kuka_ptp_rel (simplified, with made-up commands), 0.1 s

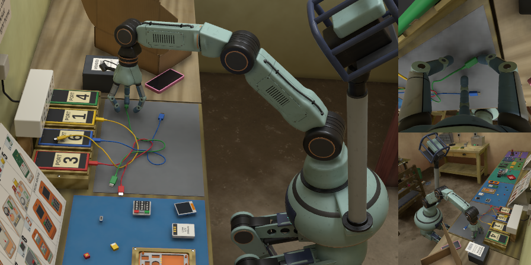R joints 20 33 54 12 83 126, 599 -161 21, 0 14 -99, -84 -53 -8, 52, tips 0 -32 147, 31 19 148, -28 16 146. Torso joints 20. Base. Camera 556 1529 1227, -9 -79 -61, -99 5 9

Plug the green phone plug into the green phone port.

PTP_REL {A1 -0.04, A2 -0.17, A3 -0.56, A4 -0.03, A5 0.69, A6 0.20}
GRIP(53.4)
